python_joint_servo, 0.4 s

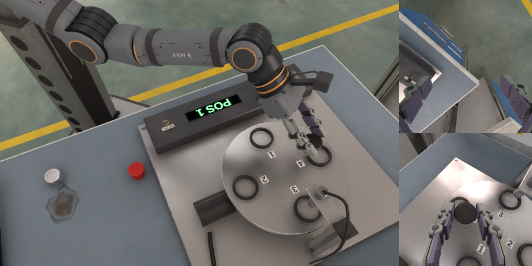R joints 48 -4 56 -13 -61 -166, 790 -207 155, 68 -12 -72, -18 -98 0, 37. L joints 56 0 60 0 -116 0, 641 217 190, 0 0 -100, 0 100 0, 106. Torso joints 729. Camera 708 -563 664, -23 48 -85, 93 37 -4
right.servo_j([0.831, -0.075, 0.984, -0.228, -1.061, -2.891])
right.gripper.move(0.037)
left.servo_j([0.974, 0.000, 1.045, 0.000, -2.018, 0.001])
left.gripper.move(0.106)
torso.move(0.729)

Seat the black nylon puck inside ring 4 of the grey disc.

right.servo_j([0.832, -0.076, 0.988, -0.228, -1.066, -2.892])
right.gripper.move(0.000)
left.servo_j([0.977, 0.001, 1.046, 0.000, -2.021, 0.001])
torso.move(0.722)
